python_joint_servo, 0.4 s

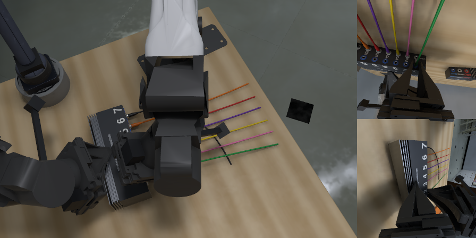R joints 49 8 126 10 63 58, 224 58 58, 1 69 -72, -1 72 69, 0. L joints 28 2 121 45 60 -68, 300 115 44, -8 -53 -85, 99 -15 0, 16. Camera 496 88 643, -41 17 -90, 47 88 -4
right.servo_j([0.860, 0.131, 2.203, 0.175, 1.106, 1.006])
right.gripper.move(0.000)
left.servo_j([0.491, 0.034, 2.118, 0.784, 1.045, -1.181])
left.gripper.move(0.016)

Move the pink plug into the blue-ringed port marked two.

left.servo_j([0.491, 0.003, 2.101, 0.836, 1.044, -1.181])
